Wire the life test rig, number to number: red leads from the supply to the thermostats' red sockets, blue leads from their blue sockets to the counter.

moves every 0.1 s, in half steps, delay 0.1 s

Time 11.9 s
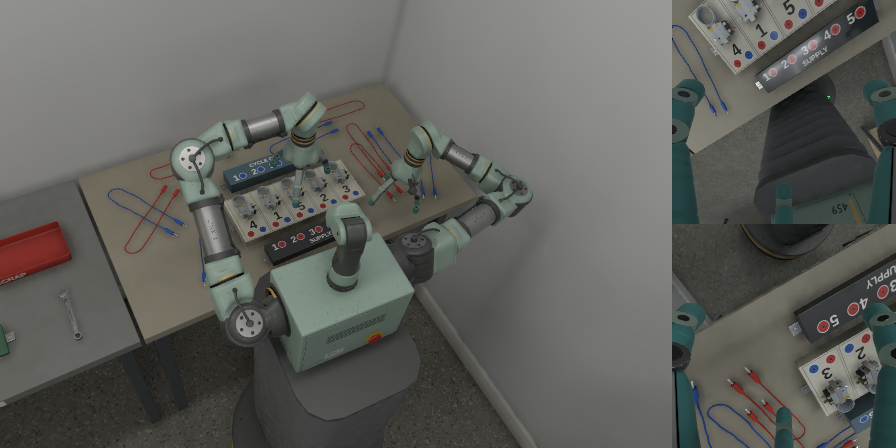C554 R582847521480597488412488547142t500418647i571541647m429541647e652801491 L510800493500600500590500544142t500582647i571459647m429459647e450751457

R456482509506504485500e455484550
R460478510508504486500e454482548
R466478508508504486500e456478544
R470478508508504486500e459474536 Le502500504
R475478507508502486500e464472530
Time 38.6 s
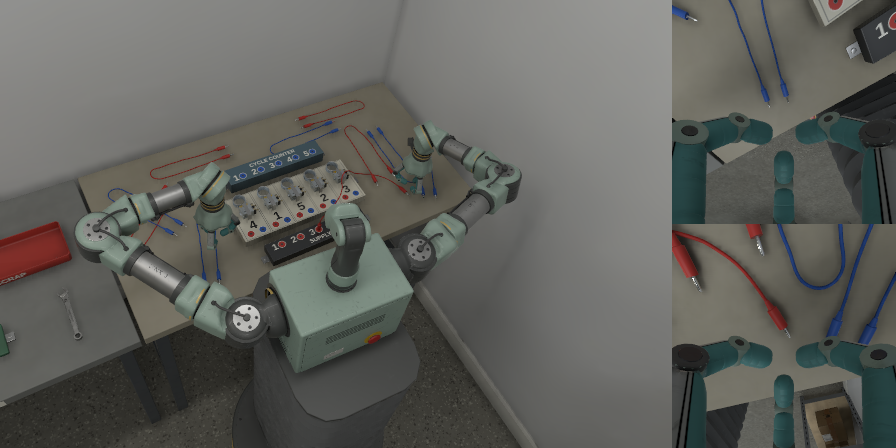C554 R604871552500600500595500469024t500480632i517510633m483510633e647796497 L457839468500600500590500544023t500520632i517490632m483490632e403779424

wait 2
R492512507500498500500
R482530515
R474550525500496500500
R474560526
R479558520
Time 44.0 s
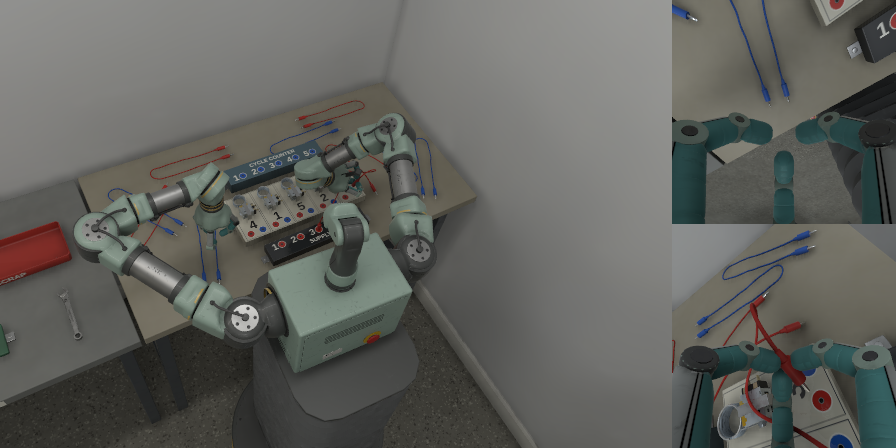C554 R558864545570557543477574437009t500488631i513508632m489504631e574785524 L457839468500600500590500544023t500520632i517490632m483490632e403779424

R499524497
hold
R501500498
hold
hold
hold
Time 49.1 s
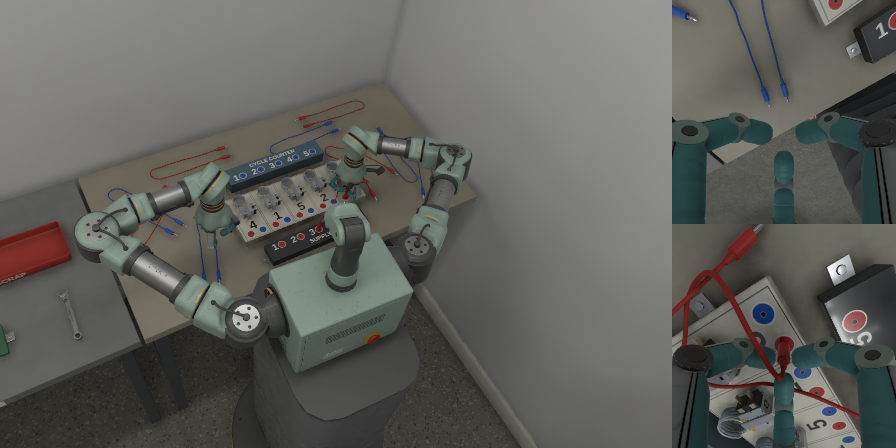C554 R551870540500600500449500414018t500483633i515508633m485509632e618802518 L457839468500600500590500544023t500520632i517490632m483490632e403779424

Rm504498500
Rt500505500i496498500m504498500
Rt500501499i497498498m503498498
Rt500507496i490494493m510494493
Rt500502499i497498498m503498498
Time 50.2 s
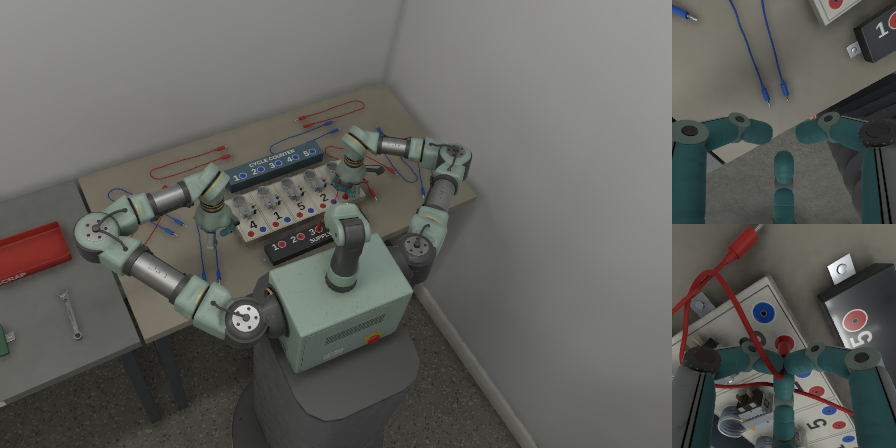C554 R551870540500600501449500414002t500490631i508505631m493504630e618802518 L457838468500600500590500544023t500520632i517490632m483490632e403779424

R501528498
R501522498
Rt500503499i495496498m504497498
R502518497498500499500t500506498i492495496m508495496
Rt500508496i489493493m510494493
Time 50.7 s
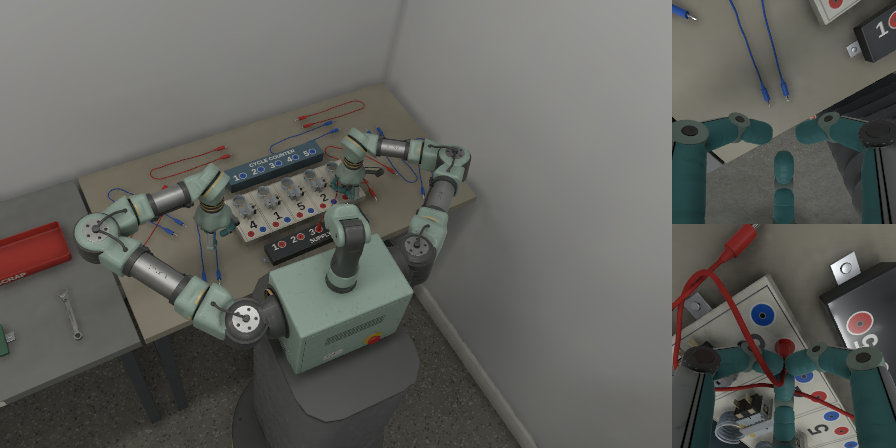C554 R551872540500600501449501414003t500490630i508505630m492505630e617803518 L457838468500600500590500544023t500520632i517490632m483490632e403779424

Rm511494493
hold
R502512497t500506497i491494494m508495494
R502502497500500500500t500495501i502500499m498501499
R502496497t500484503i514507502m486508502
R501492498t500479504i518510503m482510503
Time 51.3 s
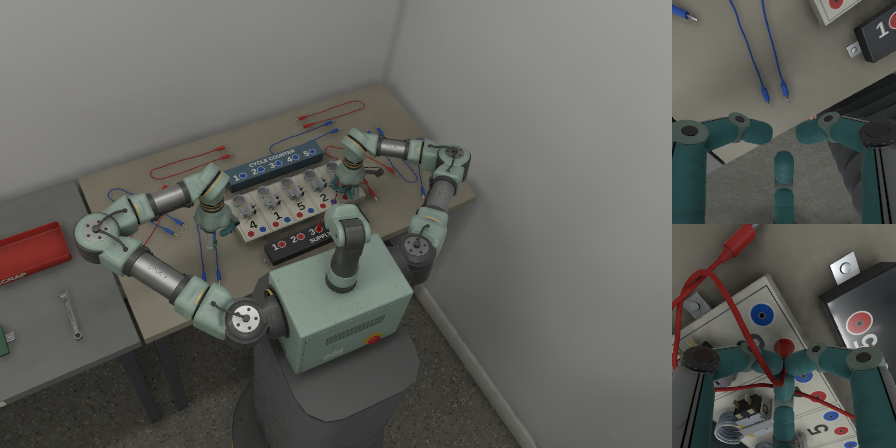C554 R551872540500600501449500414004t500489629i508505629m491505629e617803518 L457839468500600500590500544023t500520632i517490632m483490632e403779424

R501482498t500482504i519511503m483510503
R500468496i510506501m491505501
R503450495t500498500i504502500
R508428498
R523416499500488500500t500501498i499500500
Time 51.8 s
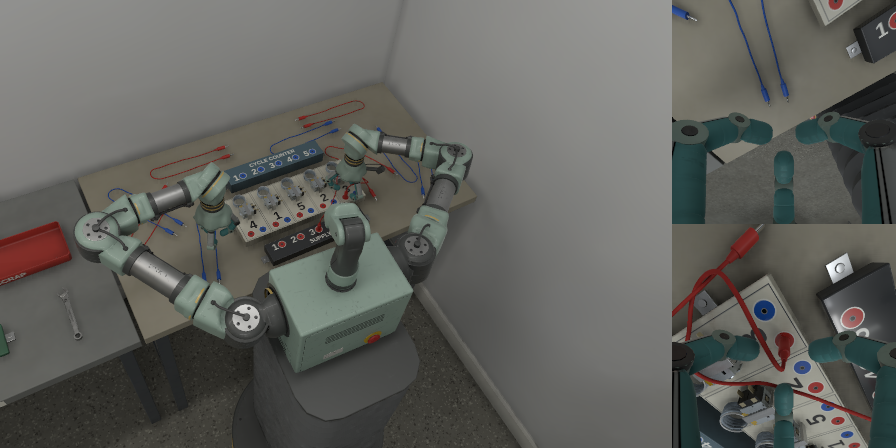C554 R551867540500600501449500414046t500469634i527515632m474515632e618801517 L457839468500600500590500544023t500520632i517490632m483490632e403779424

R546414501500466500500
R559428501500438500500t500506499i493496500m507496500
R562454501501416498500t500510500i491495500m509495500
R556476499501402498500t500506500i494497500m506497500
R548494500501396498500t500504500i496498500m504498500
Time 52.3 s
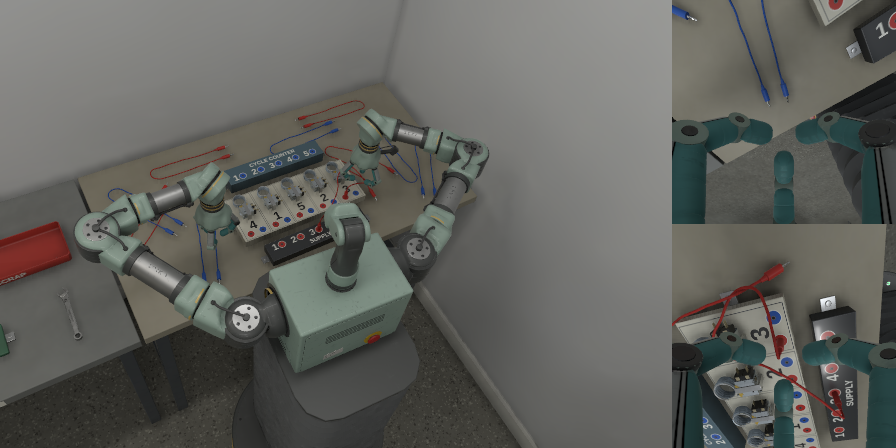C554 R561853541499600501482501402031t500476632i521512632m480512633e626792514 L457839468500600500590500544023t500520632i517490632m483490632e403779424

R545502502501392498500t500502500i498498500m502499500
R543510501499392497500
R543516501499392497500t500500499i497498499m503498499
R543524501498392499500t500506496i489494494m511494494
R544538500500396500500t500502499i497498498m503498498
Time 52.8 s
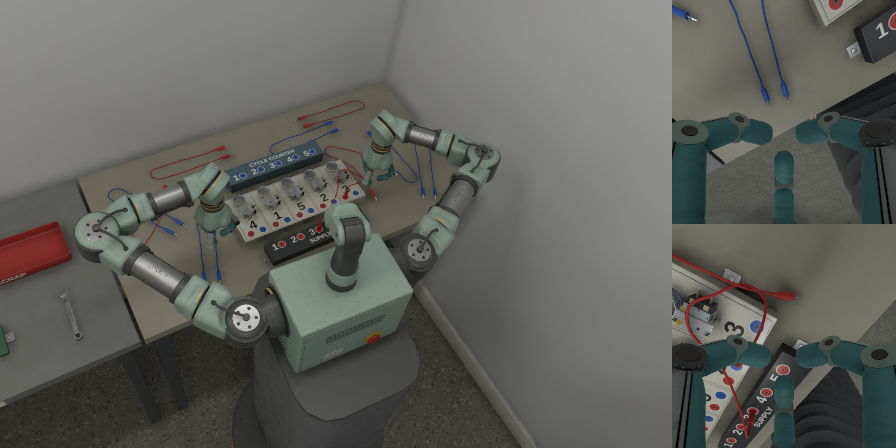C554 R571855542500600500556500417024t500479632i517510632m483510632e632791509 L457839468500600500590500544023t500520632i517490632m483490632e403779424

R546556501500402500500t500507497i492496495m508495495
R539570499500424500500t500498503i505503504m494503504e515520490
R531572499500454500500e507520495
R517556498
R506532497i503502501m497502501
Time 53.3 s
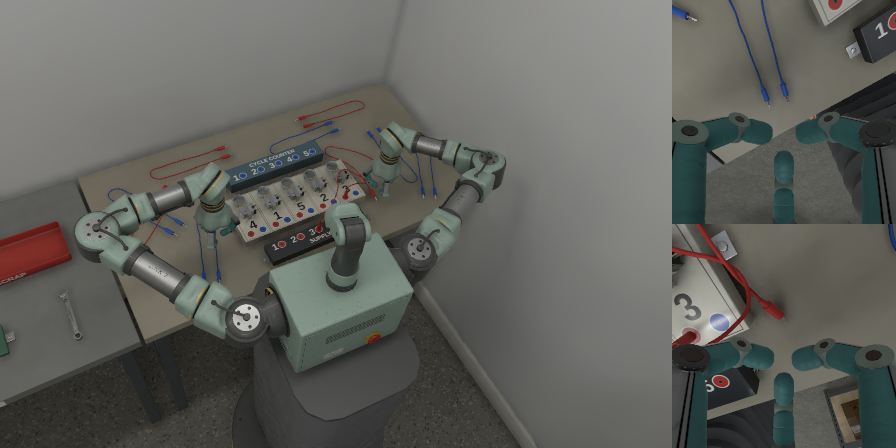C554 R579868542500600500591500460020t500481632i515509632m484509632e637794506 L457838468500600500590500544023t500520632i517490632m483490632e403779424

hold
hold
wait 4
R498496496
hold
hold
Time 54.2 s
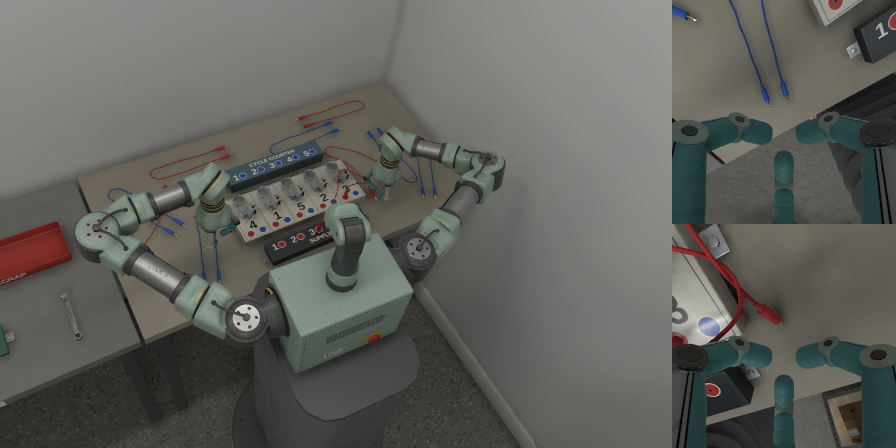C554 R579871542500600500592500460023t500480633i517510632m483510632e638795506 L457839468500600500590500544023t500520632i517490632m483490632e403779424

hold
R487510518500498500500
R478522534
R478522534501498498500
hold
hold
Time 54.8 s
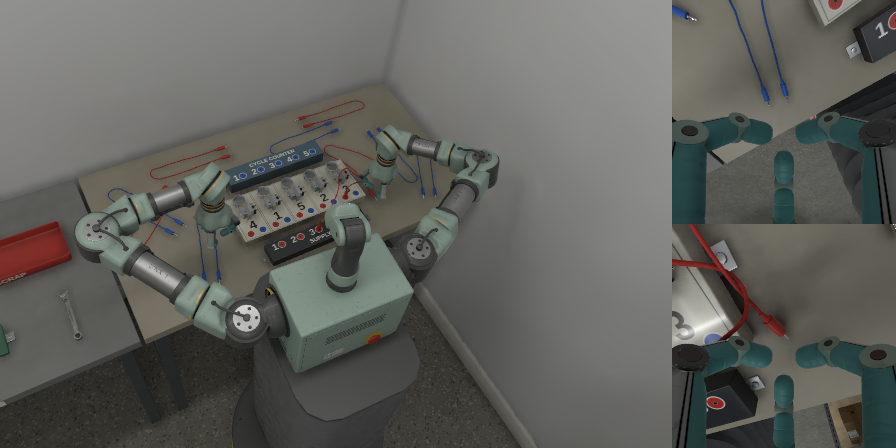C554 R576873546500600499592500461023t500480633i517510632m483510632e633796509 L457839468500600500590500544023t500520632i517490632m483490632e403779424

hold
hold
hold
R500498500500466500500
R500500500500434500500
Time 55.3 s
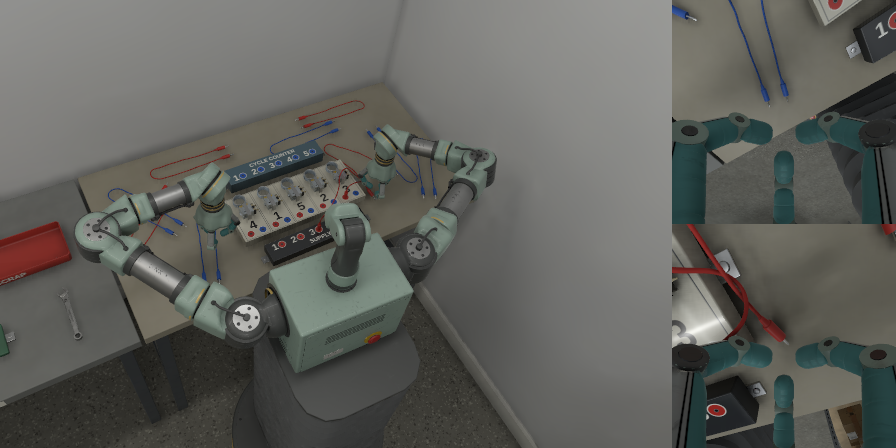C554 R576874547500600500592500461023t500480633i517510632m483510632e633796509 L457839468500600500590500544023t500520632i517490632m483490632e403779424

R498502499500408500500
R498502499502402501500
R498504499502400501500
R499504497500398500500
R499506497500398500500
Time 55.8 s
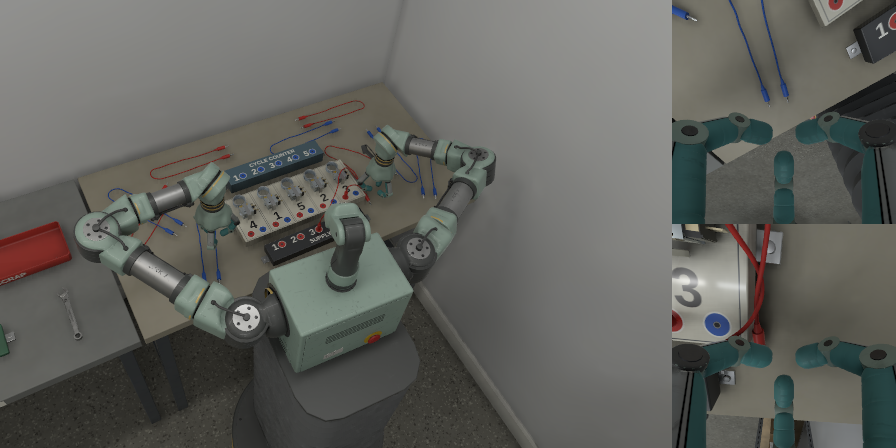C554 R576875548500600501598500518023t500480633i517510632m483510632e632796510 L457839468500600500590500544023t500520632i517490632m483490632e403779424

R498508499500398500500
R500518500500406500500t500500499
R499528502500416500500e482500511
R500540500500444500500
R497544501
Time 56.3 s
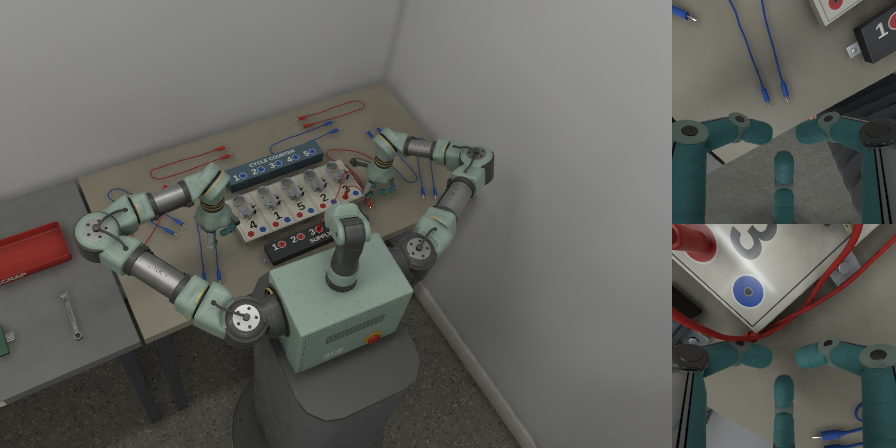C554 R576878548500600500564500577023t500480632i517510632m483510632e631795510 L457839468500600500590500544023t500520632i517490632m483490632e403779424

R498538499
R499526497t500504500i497498500m503498500
Ri496497500m504498500
Rt500502502m504498500
R503510499501500498500t500502502i496498500m504498500
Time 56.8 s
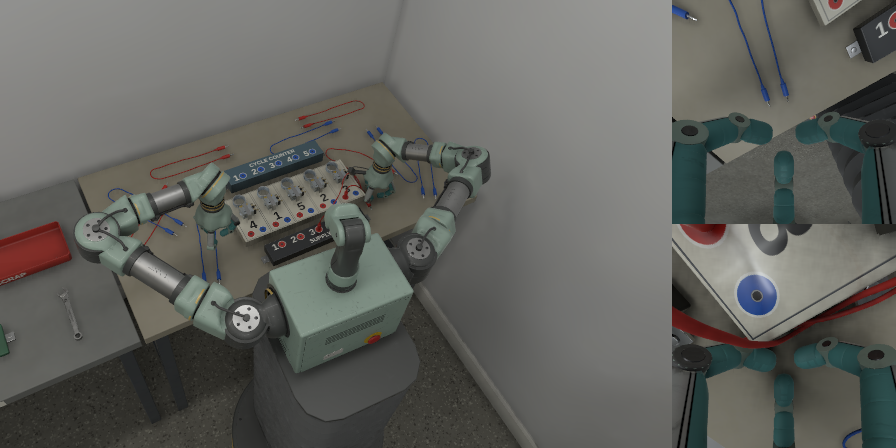C554 R575884548499600500553501585018t500484630i515509632m485509633e629797512 L457838468500600500590500544023t500520632i517490632m483490632e403779424

Ri496498500m504497500
Rt500502502
Rt500500502i499500500m501500500
Rt500501501i497498498m503499498
Rt500503499i494497496m506497496
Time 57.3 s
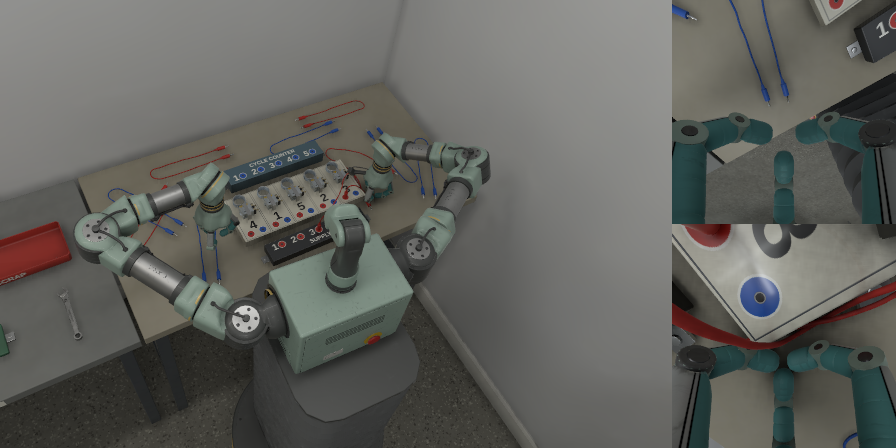C554 R575884548498600499552502585009t500487631i510506633m489506633e629797512 L457839468500600500590500544023t500520632i517490632m483490632e403779424

Rt500505498i492495495m508495495
Ri494496496
R504510500t500504499i495498497m505497497
Rt500498504i503503503m497503503
Rt500497505
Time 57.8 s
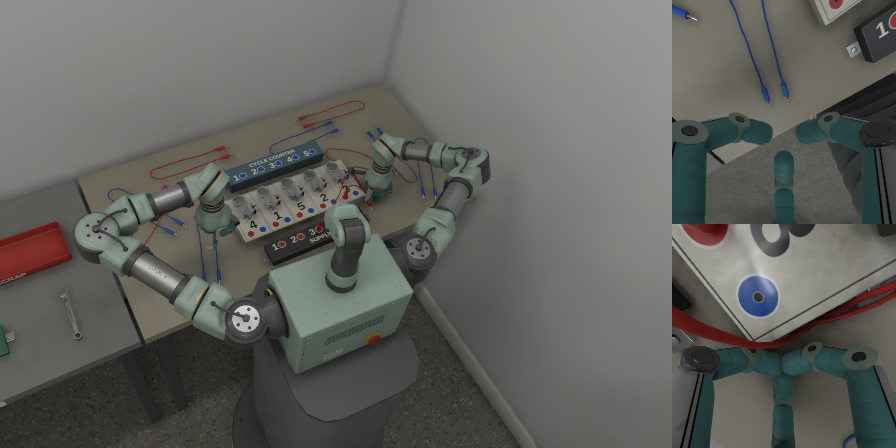C554 R575884548499600499552501585000t500491629i506502630m493503630e629797512 L457839468500600500590500544023t500520632i517490632m483490632e403779424

hold
Rt500496505
Ri501501500
Rt500496504
Rt500496504
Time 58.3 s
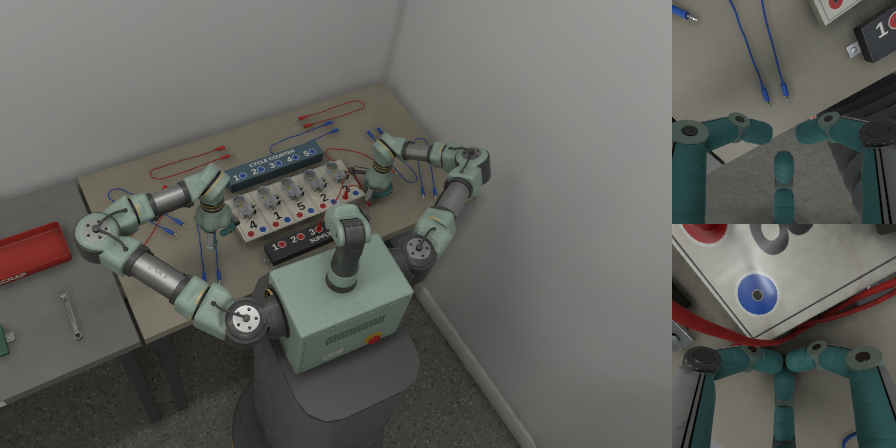C554 R575884548498600499552502585006t500490632i510505633m490506633e629797512 L457839468500600500590500544023t500520632i517490632m483490632e403779424

Rt500496504
hold
R502502497t500496503
R502492497t500496503
R502478497t500496502
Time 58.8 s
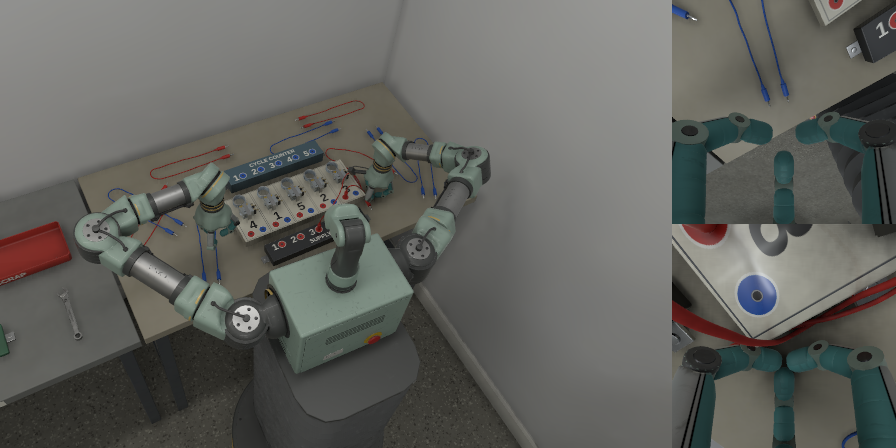C554 R575884548498600499552502585007t500489634i510506632m490506633e629797512 L457839468500600500590500544023t500520632i517490632m483490632e403779424

R502466497
R502468497t500500499
R500478496t500503497
hold
hold
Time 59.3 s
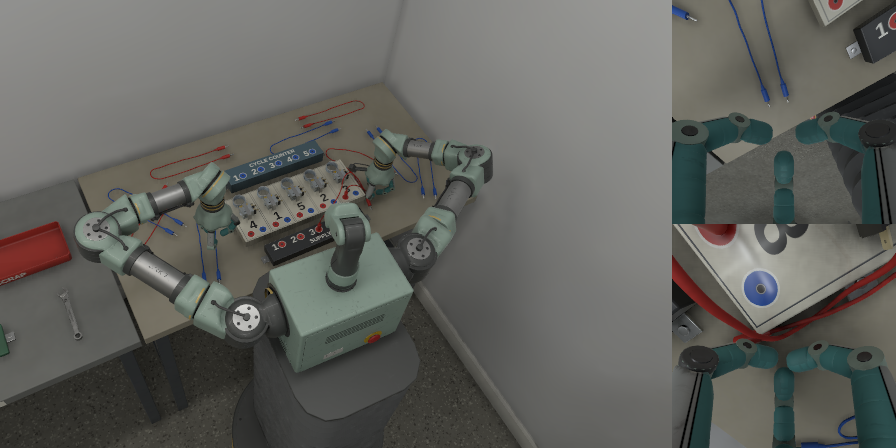C554 R576880548499600500553500585009t500486634i510506632m490506633e631795511 L457839468500600500590500544023t500520632i517490632m483490632e403779424

hold
hold
R505480482503514506500t500493500i506504500m493504500
R512464467505532515500
R513460457507560527500
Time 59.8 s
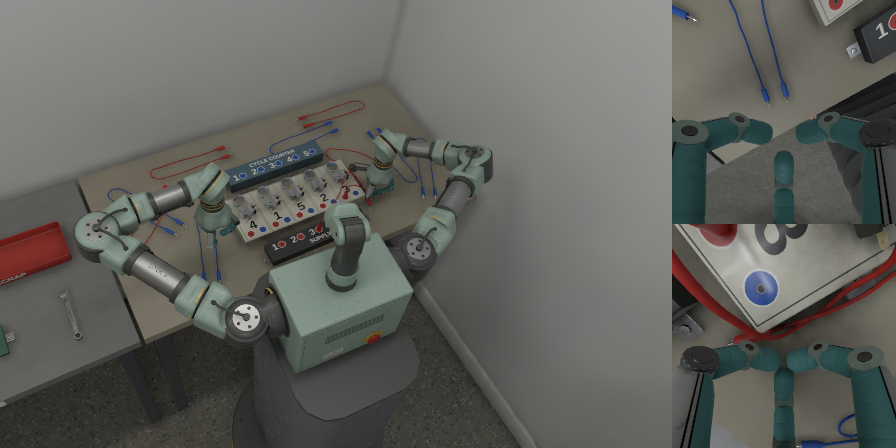C554 R576879548499600500554500584009t500487633i511506632m489506633e631795510 L457839469500600500590500544023t500520632i517490632m483490632e403779424

R509470452507580536500
R501490454502586540500
R495504460499576538500
R493506475499550527500
R496504486498526515500
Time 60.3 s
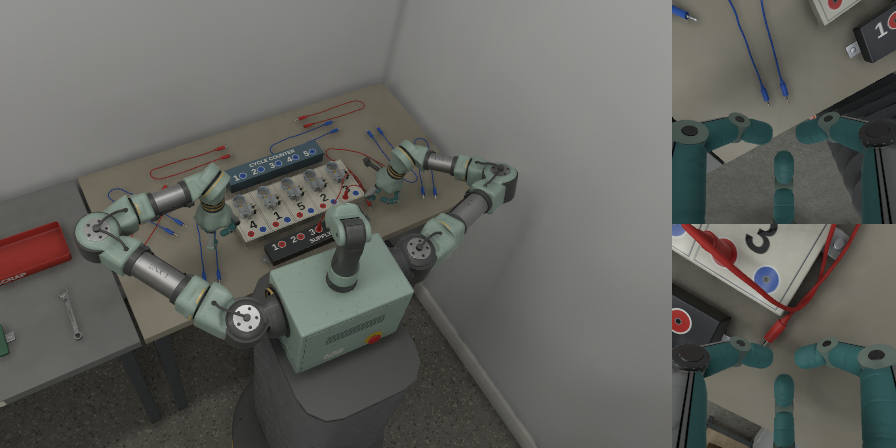C554 R577875540478597510587515548022t500481633i516510632m483510633e647798498 L457838468500600500590500544023t500520632i517490632m483490632e403779424

hold
hold
R499496497
hold
R493506501497500498500
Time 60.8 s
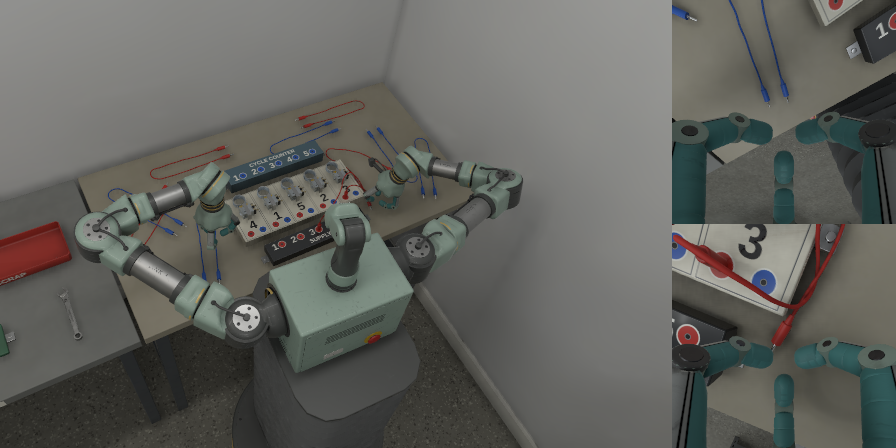C554 R576876538473596512590521538022t500481633i516510632m483510633e649799495 L457839468500600500590500544023t500520632i517490632m483490632e403779424

R485522505490500494500
R480536507487500495500
R480542507
R485538503
R491526500
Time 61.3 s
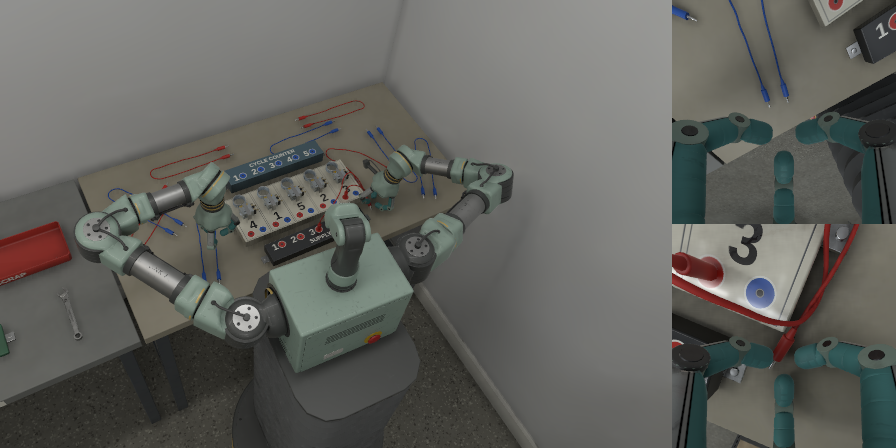C554 R573882540475597506591521536022t500481633i516510632m483510633e644800500 L457839469500600500590500544023t500520632i517490632m483490632e403779424

R495514497t500506500i496497500m505497500
R498504496501500498500
Ri496497500
R499500497t500500499i499500500m500500499
Rt500502498i497498497m502499498
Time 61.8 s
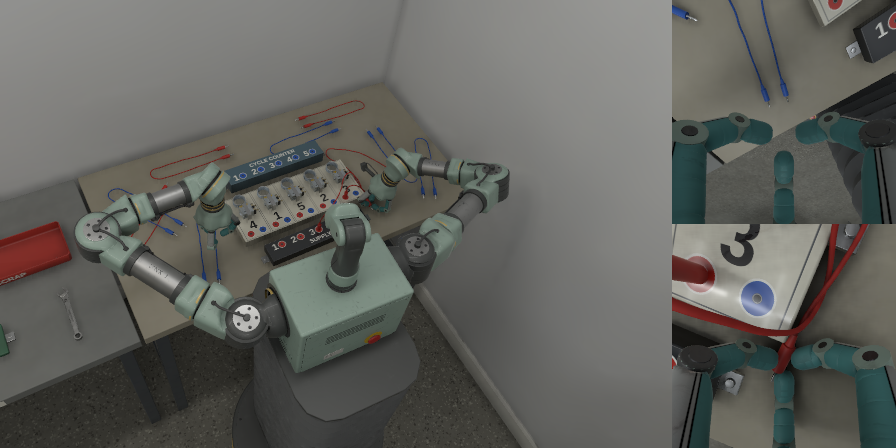C554 R572884540476597506591520536013t500486633i513508633m488507633e643801502 L457838468500600500590500544023t500520632i517490632m483490632e403779424

Rt500504497i494496495m505497496
Ri495496496m504497497
Rm504497498
Ri498496498
hold
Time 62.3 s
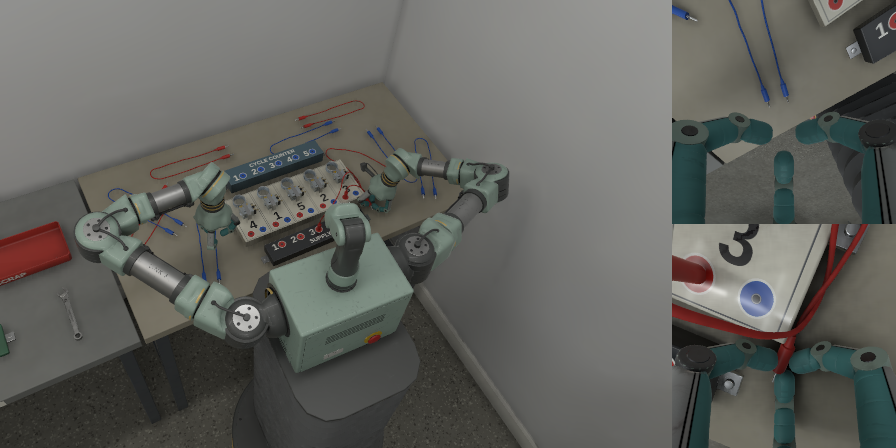C554 R573885540476597506591520536011t500486632i510508631m489507631e643802502 L457839468500600500590500544023t500520632i517490632m483490632e403779424

Rm502498499
hold
hold
hold
R499492497
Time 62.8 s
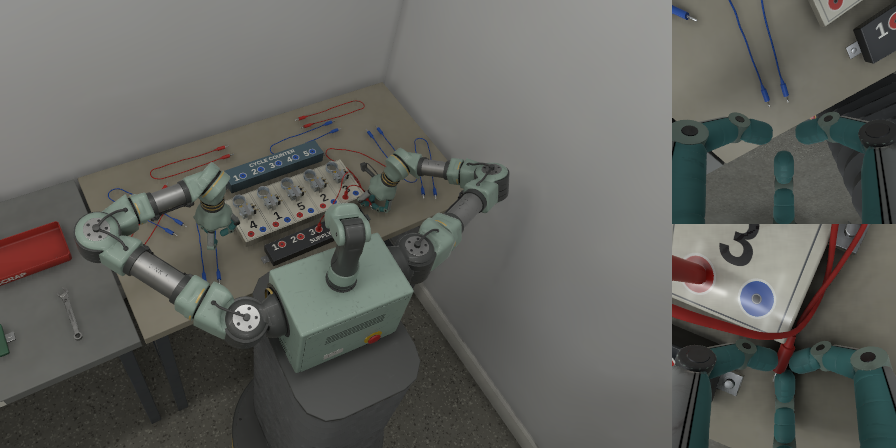C554 R572885540476597506591520536011t500486632i511508631m489507631e643802502 L457839468500600500590500544023t500520632i517490632m483490632e403779424

R501484494
R507476492i499495498m501497499
R514472492
R515476495
R509484496
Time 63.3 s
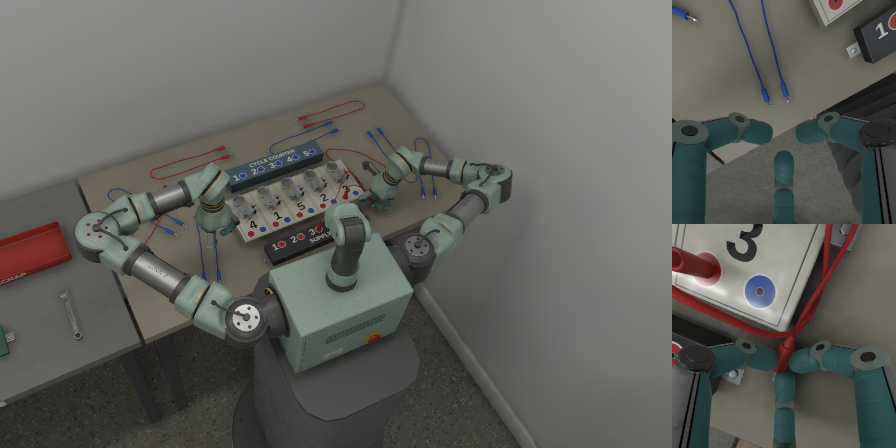C554 R574882539476597506591520536011t500486632i511507632m489507632e644801500 L457839468500600500590500544023t500520632i517490632m483490632e403779424

R505492496t500505497
hold
hold
hold
R524494502
R552492506
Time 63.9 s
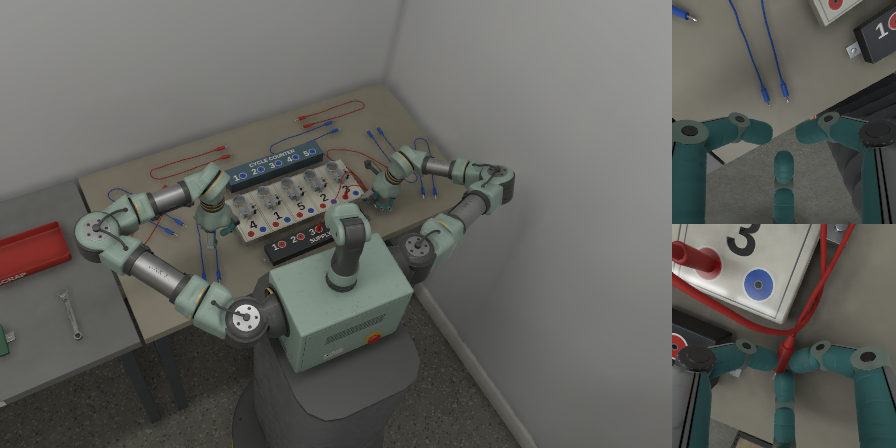C554 R575880539476597506591520536011t500486632i511507632m489507632e645800499 L457839468500600500590500544023t500520632i517490632m483490632e403779424

R575494510499500502500
R581502511
R572514511
R555522508t500504497i499496498m500497499
R535520504t500501499i500499500m500499500
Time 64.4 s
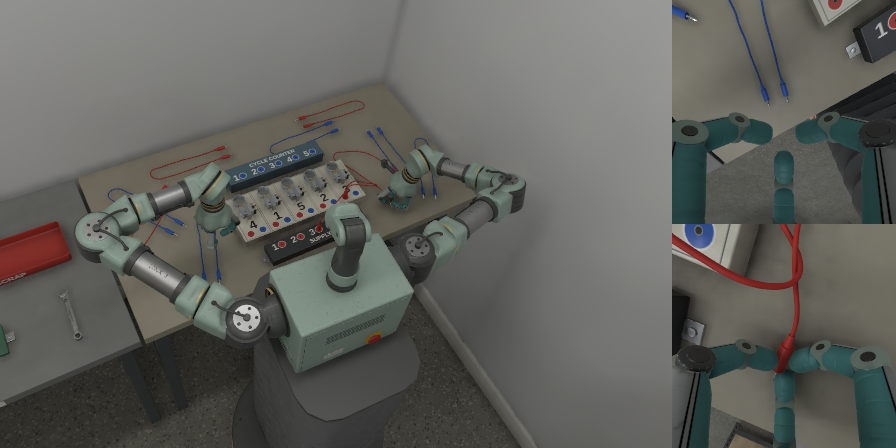C554 R589882541475597505591521536011t500486632i511507632m489507632e651800492 L457838468500600500590500544023t500520632i517490632m483490632e403779424

Rt500499500i501500500m499500500
Rt500498500i502501500m498501500
Rt500497500i503502500m497502500
R499498497t500496500i504503500m496502500
Rt500492500i507504500m492504500
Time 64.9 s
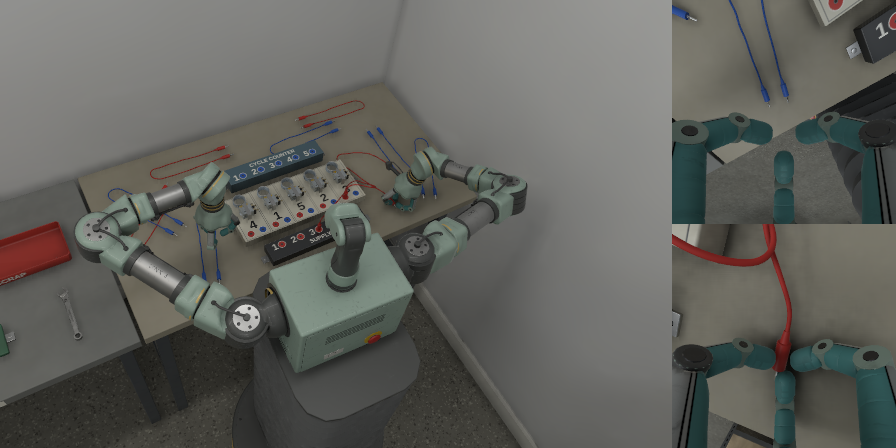C554 R592884542475597505591521536016t500483632i513508632m487509632e652801491 L457839468500600500590500544023t500520632i517490632m483490632e403779424

Ri506503501
Rt500496500m495502501
Rt500499500
Rt500501500
hold
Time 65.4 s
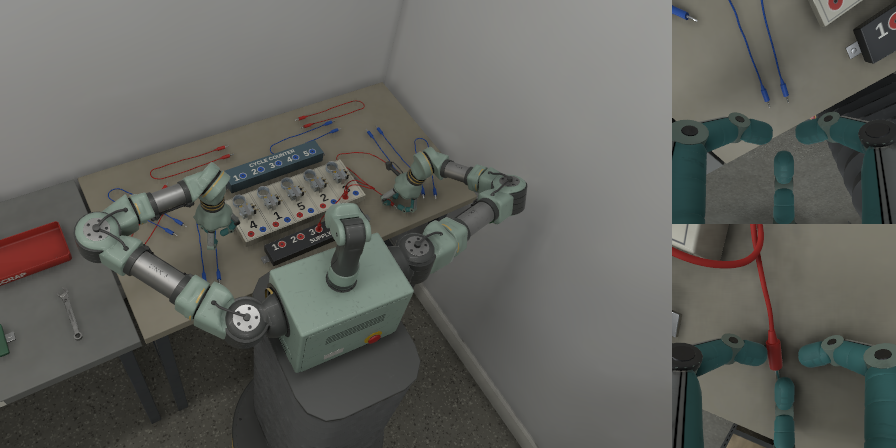C554 R592884542475597505591521536030t500476633i519511632m480512632e652801491 L457839468500600500590500544023t500520632i517490632m483490632e403779424

hold
hold
hold
hold
R499492497501500498500t500504500i498499500m502498500
R499476495499500490500t500503499i497498498m503498498
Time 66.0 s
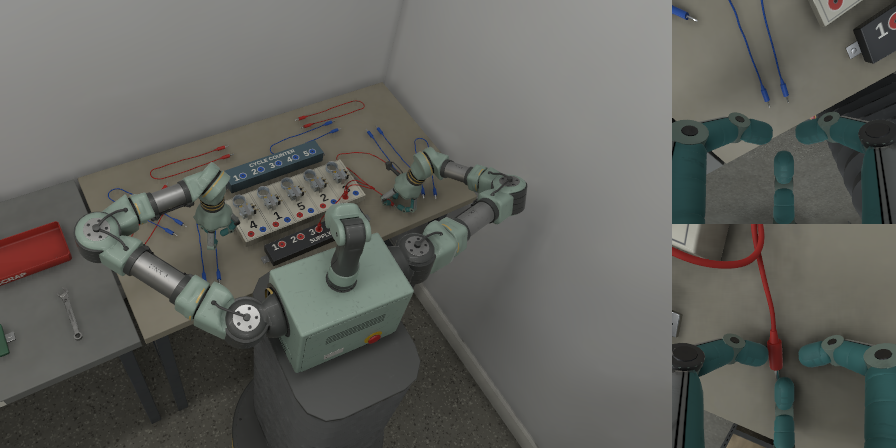C554 R592884542475597505591521536030t500477633i519511633m480512633e652801491 L457839468500600500590500544023t500520632i517490632m483490632e403779424

R499456493496500482500t500505498i494496497m506496497e487484518
R499442493495500476500t500506497i492495495m508495495e484480523
R500440491494500474500e480478528
R499452493495500476500t500498502i503502503m497502503e476482526
R499470493496502484500m495503504
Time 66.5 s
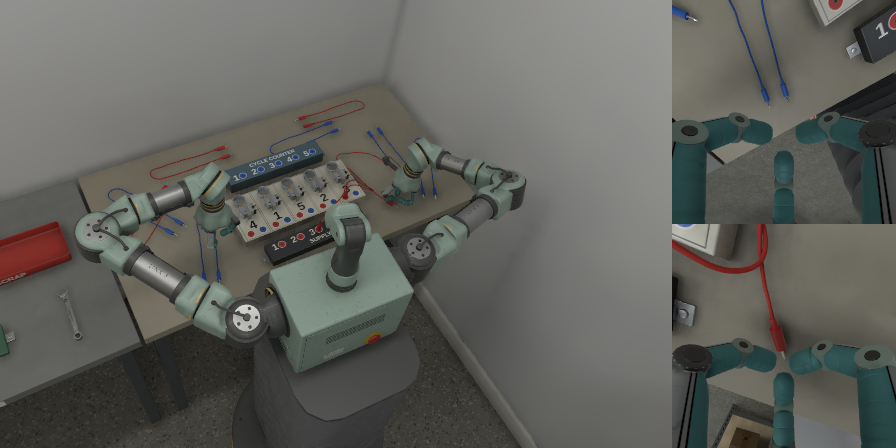C554 R593875541488599502593510536012t500484630i511507628m488507628e651798493 L457839468500600500590500544023t500520632i517490632m483490632e403779424

hold
hold
hold
R501468489499522495500
R504448484496540491500
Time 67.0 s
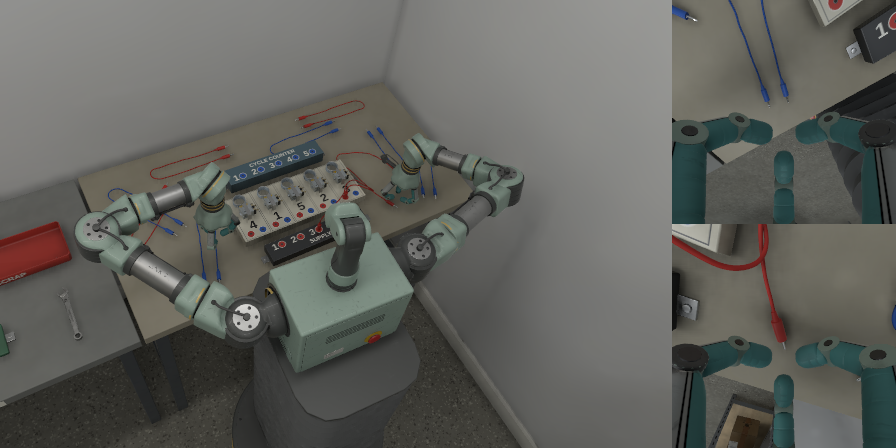C554 R593873541494600501594505535023t500480633i517510633m483510632e649796495 L457839468500600500590500544023t500520632i517490632m483490632e403779424

R505462482497546489500
R504500484498538492500
R502518488499522495500
hold
hold
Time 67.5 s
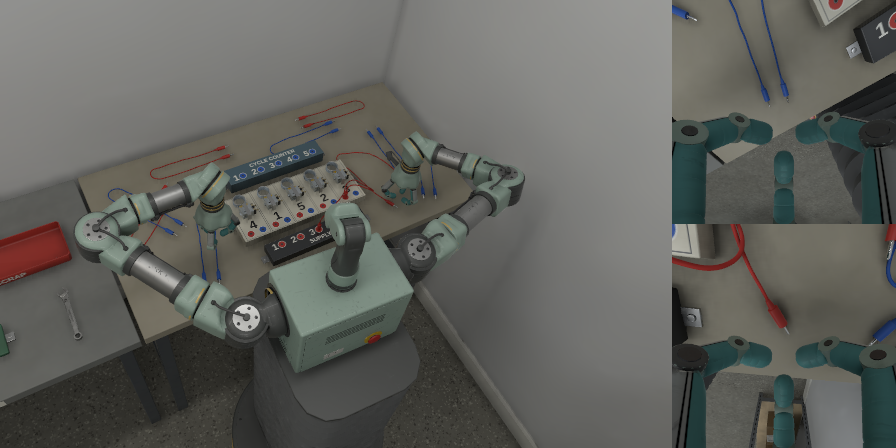C554 R594870538500600500600500510024t500480633i517510633m483510632e649796495 L457839468500600500590500544023t500520632i517490632m483490632e403779424

hold
hold
R480512507500498500500
R463524516500496500500
R463524516
R477512508
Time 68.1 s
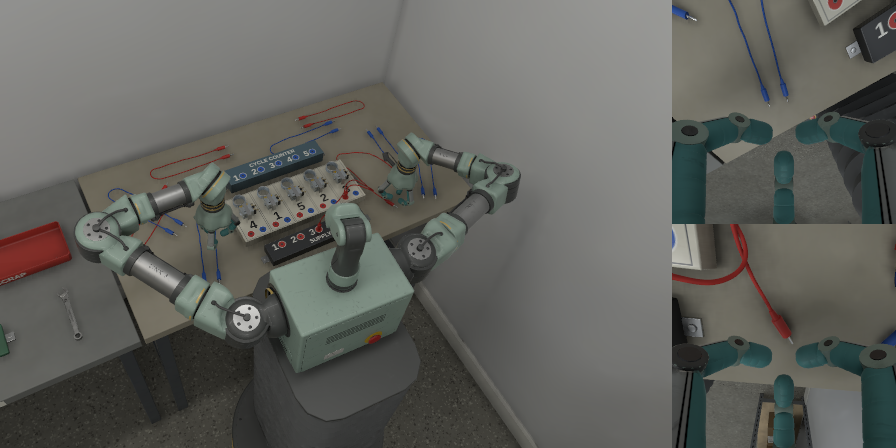C554 R591873539500600500599500511024t500480633i517510633m483510632e647796498 L457838468500600500590500544023t500520632i517490632m483490632e403779424

hold
hold
hold
R499496497
R498504499506502513500
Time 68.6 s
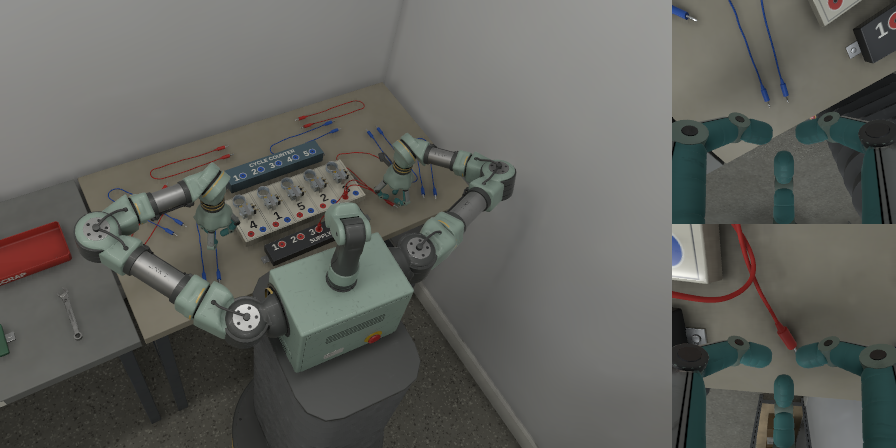C554 R589874540500600500599500511024t500480633i517510633m483510632e644797500 L457839468500600500590500544023t500520632i517490632m483490632e403779424

R496518500519508536500
R495530501523510545500
R492540502518508533500
R491540504511504518500
R491534504
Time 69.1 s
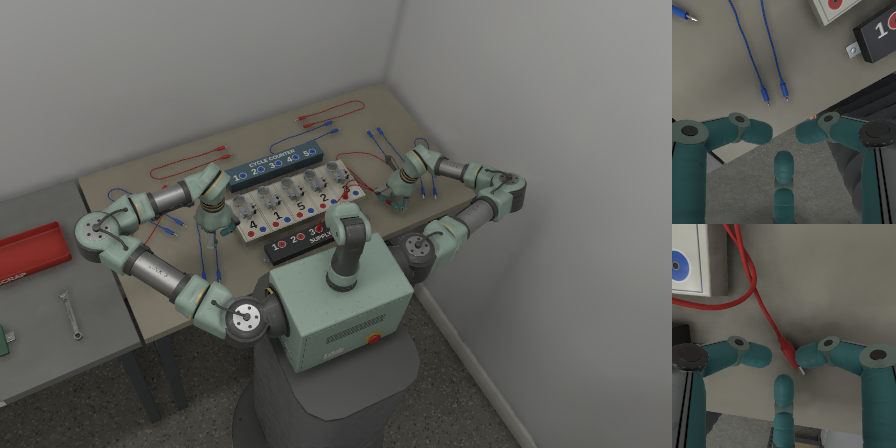C554 R588880541480597510598519508024t500480633i517510633m483510632e651799493 L457838468500600500590500544023t500520632i517490632m483490632e403779424

R493522501t500506500i496497500m504498500
hold
R499500497500500500500i495497500m504498500
Rt500504500i495497500m504498500
Rt500500499i499500499m501500499
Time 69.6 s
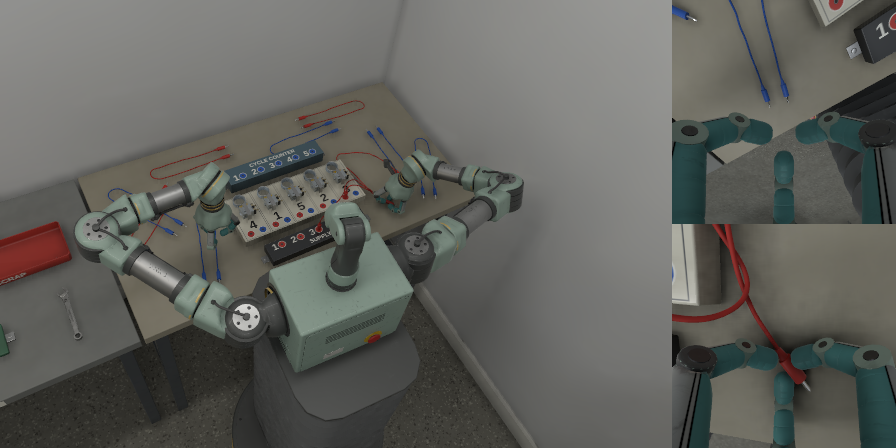C554 R587884542478597511598521508014t500485633i514507633m486508633e651801493 L457839468500600500590500544023t500520632i517490632m483490632e403779424

Rt500502498i496498497m504498497
Rt500504496i493497494m506497495
Ri492496494m507496495
hold
Ri493496496m506499497
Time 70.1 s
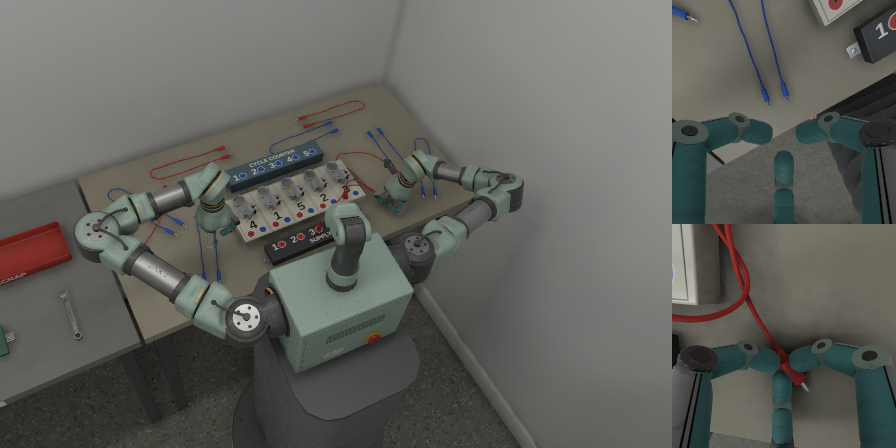C554 R587884542479597511598521508010t500487631i512507631m488504631e651801493 L457839468500600500590500544023t500520632i517490632m483490632e403779424

Rm506501497
hold
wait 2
R499492497i494495496m507502497
R499482497
R499464497
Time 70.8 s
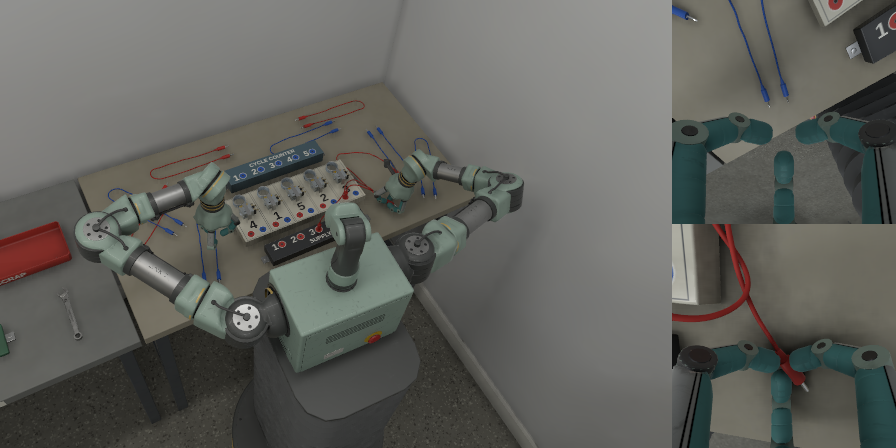C554 R587883542479597511598521508010t500487631i513507631m488504631e651801493 L457839468500600500590500544023t500520632i517490632m483490632e403779424

R498444496
R498442496
R499458497
R499478497
hold
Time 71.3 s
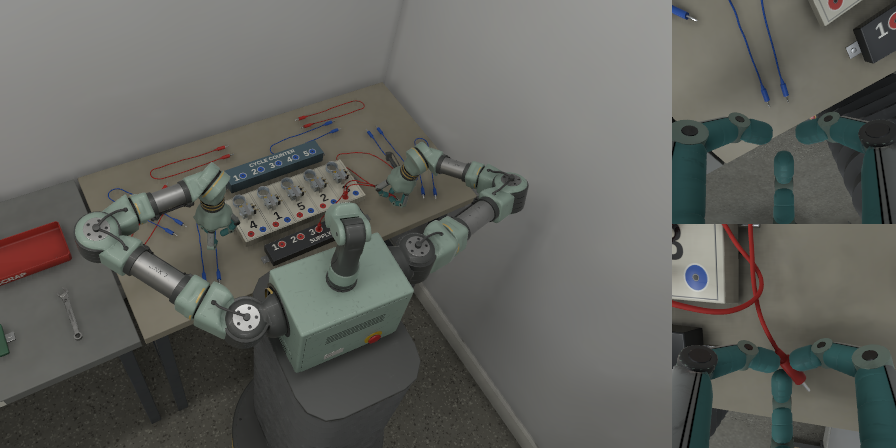C554 R587875542478597511598521508010t500487631i513507631m488504631e652799492 L457839468500600500590500544023t500520632i517490632m483490632e403779424

hold
Rm507503497
hold
hold
R496474495t500503498i492496496m505499497
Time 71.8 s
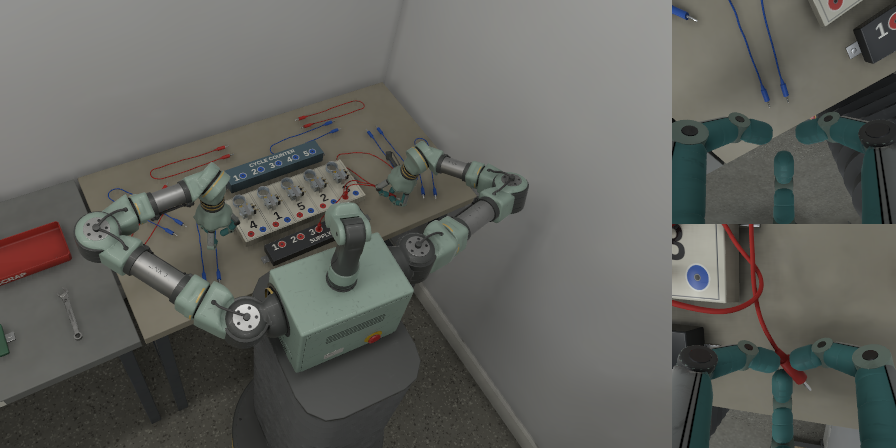C554 R587874542478597511598521508010t500487631i513507632m489505631e652799492 L457839468500600500590500544023t500520632i517490632m483490632e403779424

R491440495500502500500
R474404490499520495500
R452384484496544486500e465464538
R430388477498568478500
R420406475500586472500
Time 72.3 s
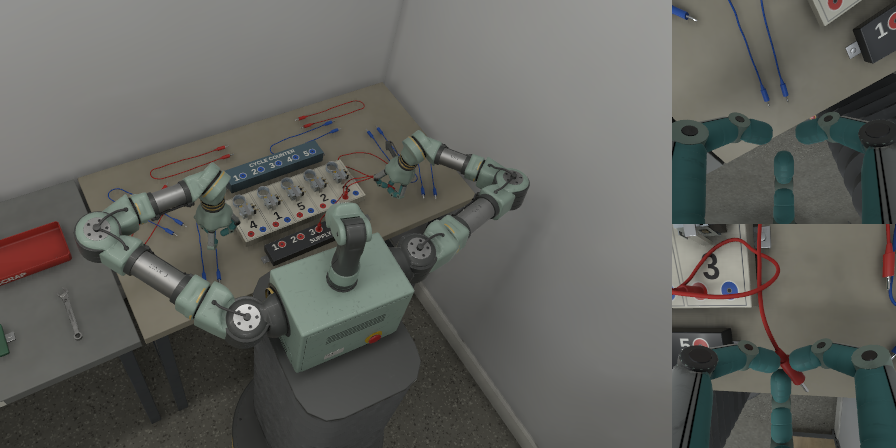C554 R582860540484598513598517493010t500488631i513507631m488504631e651796493 L457838468500600500590500544023t500520632i517490632m483490632e403779424

R415430475507598472500m506500497
R414448474511604472500
R414462474520604472500
R416472473526604474500
R417480471534602476500
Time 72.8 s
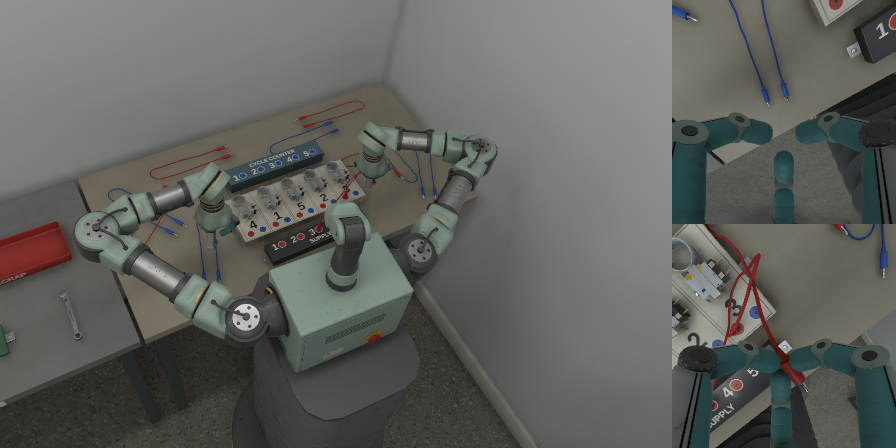C554 R565847536516597520573502431010t500488631i513507631m489503631e629787511 L457839469500600500590500544023t500520632i517490632m483490632e403779424

R415488472540600479500e324466559
R415496472546598480500e312462543
R415502472553594480500e304450524
R415510472559590481500m506501497e300460508
R413516471565586482500e297476493
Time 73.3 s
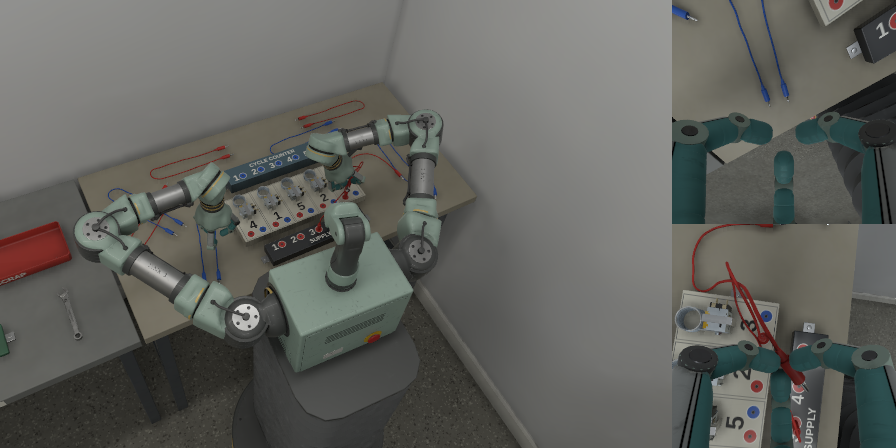C554 R549846531547584526512523403010t500488631i513507631m489503631e592778523 L457839468500600500590500544023t500520632i517490632m483490632e403779424

R408528471572582483500e298502479
R405540469575578485500e297524465
R407564470570564487500e311556457
R410588472558548491500
R432596478538530494500
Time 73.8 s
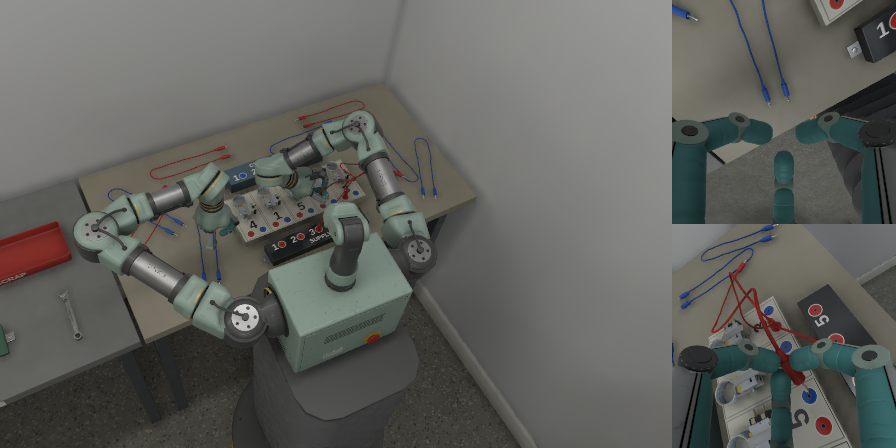C554 R530854525572563530470567432010t500488631i513507631m489503631e551778518 L457839468500600500590500544023t500520632i517490632m483490632e403779424

R458588485i493495496m507502497
R482560492509506500500
R498532496
hold
hold
